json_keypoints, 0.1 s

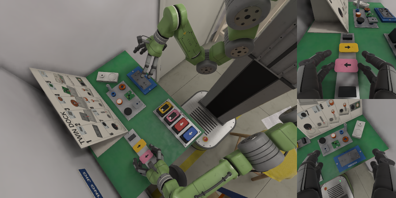R 352 -400 178, 52 -19 -83, -43 -90 -5, 126, tips 18 -74 147, 18 74 147, -18 74 147, -18 -74 147. L 608 -79 40, 0 -77 -64, -100 0 0, 76, tips 18 46 147, 18 -46 147, -18 -38 147, -18 38 147. Base. Camera 591 -45 798, -22 -29 -93, -76 64 -3
{"right": {"points": [290.6, -377.0, 278.5, 383.7, -334.2, 182.3, 321.3, -466.1, 174.3], "thumb": [18.4, -73.9, 146.7], "index": [18.4, 73.7, 146.7], "middle": [-18.4, 73.7, 146.7], "ring": [-18.4, -73.7, 146.7]}, "left": {"points": [608.0, 13.5, 117.4, 560.4, -78.7, 40.4, 656.1, -78.5, 40.5], "thumb": [18.4, 45.9, 146.7], "index": [18.4, -45.8, 146.7], "middle": [-18.4, -38.2, 147.1], "ring": [-18.4, 38.0, 147.3]}, "base": [0.0, 0.0, 0.000]}

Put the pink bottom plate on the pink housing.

{"right": {"points": [290.5, -376.9, 278.5, 383.6, -334.2, 182.3, 321.2, -466.0, 174.3], "index": [18.4, 73.6, 146.7], "middle": [-18.4, 73.6, 146.7]}, "left": {"points": [608.2, 13.1, 126.5, 560.5, -79.1, 49.5, 656.3, -78.9, 49.6], "index": [18.4, -46.1, 146.7], "middle": [-18.4, -27.8, 145.8], "ring": [-18.4, 27.2, 146.2]}}
